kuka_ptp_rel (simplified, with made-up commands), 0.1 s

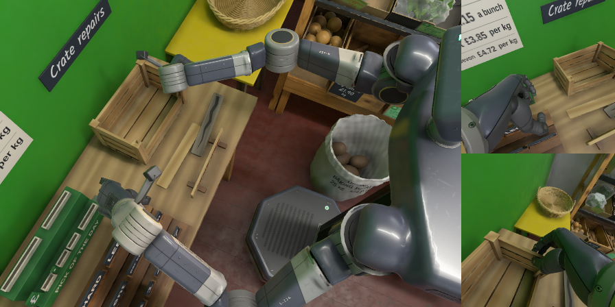R joints 0 79 -79 36 34 -97 134, 691 -159 969, 35 -2 -93, -6 -100 0, 2, tips 16 39 124, 25 56 126, 6 56 125, -10 43 56, -22 42 51. L joints 50 67 -51 81 66 -80 21, 597 254 1075, -2 -38 -93, -100 4 0, 30, tips 16 -16 107, 16 -78 107, 6 -44 74, -10 -40 66, -22 -39 60. Torso joints 610. Camera 326 401 1883, 9 -38 -92, -93 -36 6

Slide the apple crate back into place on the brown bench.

R: PTP_REL {A1 -3.11, A2 0.63, A3 0.29, A4 -5.01, A5 0.08, A6 1.61, A7 -1.69}
R: GRIP(0.0)
